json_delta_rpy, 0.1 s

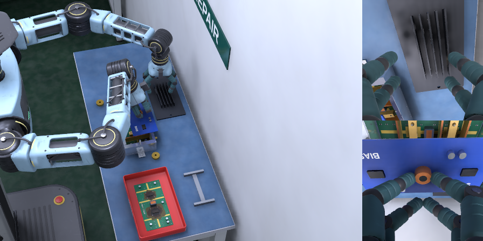R 502 -19 915, 33 1 -94, -3 100 0, 17, tips 18 -16 131, 19 17 131, -19 8 128, -19 -7 128. L 591 115 870, -1 -1 -100, 98 -19 -1, 62, tips 19 39 131, 19 -39 131, -19 -39 131, -19 39 131. Base. Camera 253 -1244 2349, 19 61 -77, 96 -26 3

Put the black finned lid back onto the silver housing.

{"right": {"position": {"x": -1.9, "y": 1.5, "z": -11.0}, "grip": 0.02}, "left": {"position": {"x": 2.8, "y": 1.4, "z": -6.0}, "rotation": {"roll": 0.1, "pitch": 0.0, "yaw": 1.7}, "grip": 0.56}}
